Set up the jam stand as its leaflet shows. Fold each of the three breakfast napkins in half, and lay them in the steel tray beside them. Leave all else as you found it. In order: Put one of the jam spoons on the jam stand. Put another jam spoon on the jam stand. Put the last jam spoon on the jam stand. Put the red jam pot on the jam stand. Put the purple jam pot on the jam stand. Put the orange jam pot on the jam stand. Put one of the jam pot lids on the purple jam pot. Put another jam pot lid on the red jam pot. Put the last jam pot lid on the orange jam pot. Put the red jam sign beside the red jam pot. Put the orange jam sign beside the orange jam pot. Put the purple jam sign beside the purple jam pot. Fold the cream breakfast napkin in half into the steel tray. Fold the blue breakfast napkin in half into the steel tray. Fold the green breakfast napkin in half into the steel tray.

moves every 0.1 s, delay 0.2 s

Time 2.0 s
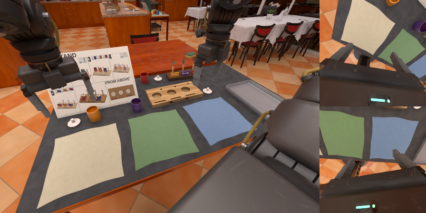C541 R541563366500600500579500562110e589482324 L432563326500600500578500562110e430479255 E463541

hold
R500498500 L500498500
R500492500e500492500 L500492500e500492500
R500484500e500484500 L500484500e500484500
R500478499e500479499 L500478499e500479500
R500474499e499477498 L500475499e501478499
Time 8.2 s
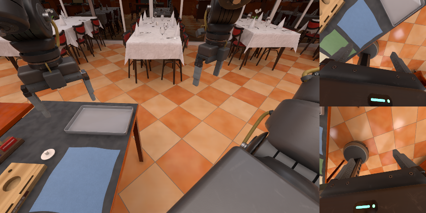C541 R541563366500600499579500562110e590481323 L433564326500600499578500562110e431479254 E463541

R497500501 B512500531
L495503503 B517501542
R496501503 B521501551
B523501557
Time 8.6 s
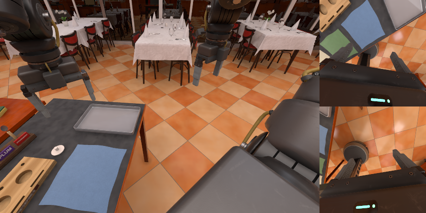C541 R540562366500600500578500562110e590482323 L432563326499600500578500562110e431479256 E463541

R499499498 L499499498 B526502563
B528502570
B530502572
R498500501 B532502575
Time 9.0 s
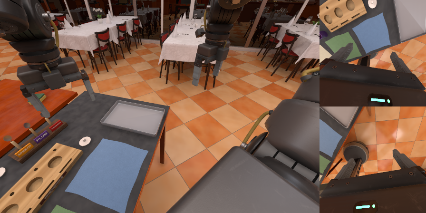C541 R540562366500600500578500562110e591482321 L432563326500600500578500562110e432479256 E463541

B532502578
B532503579
B532503578
L499499498 B531502573
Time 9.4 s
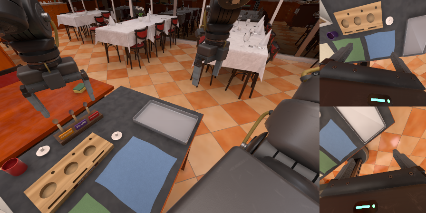C541 R540563366500600500579500562110e592482320 L432563326500600500578500562110e432479256 E463541

B528502567
B526502565
B524502558
B521502550
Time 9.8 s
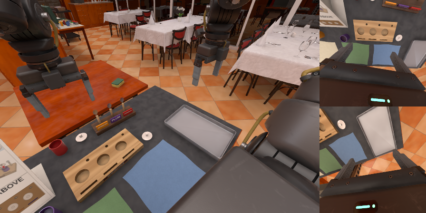C541 R540563366500600500579500562110e592481321 L432563325500600500578500562110e432479255 E463541

B517501541
R502500499 L502500500 B513501532
B510501523
B505501513
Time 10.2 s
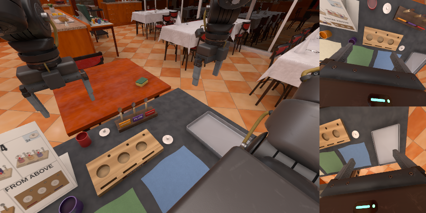C541 R540563366500600500579500562110e590481323 L432563325500600500578500562110e432479255 E463541

R502499499
L502499499
hold
hold
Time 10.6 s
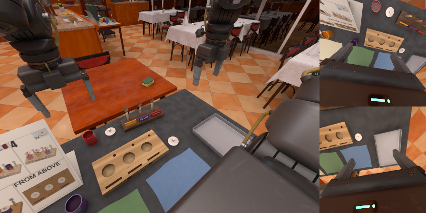C541 R541563366500600500579500562110e589482324 L432563326500600500578500562110e431479255 E463541

hold
hold
R500500499
hold
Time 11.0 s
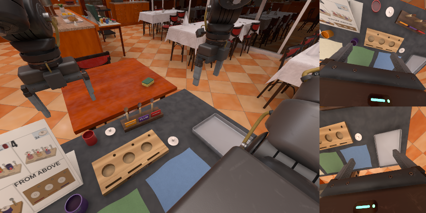C541 R541563366500600500579500562110e589482324 L432563326500600500578500562110e431479255 E463541

hold
hold
B500500500 E507503
E530511
E561523
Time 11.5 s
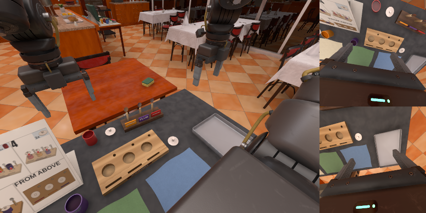C541 R541563366500600500579500562110e588482324 L432563326500600500578500562110e430479255 E463541

E589533
E599537
E588532
E558521
